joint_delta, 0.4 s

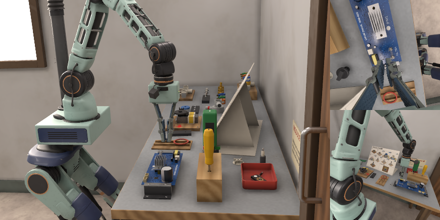R joints 3 19 -29 114 12 50 -128, 404 -195 109, 0 0 -100, -100 -1 0, 8. Torso joints 284. Base. Camera 612 -1420 556, -16 95 -28, 99 15 -5

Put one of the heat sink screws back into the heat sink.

R603558493422530523385498 B500500500
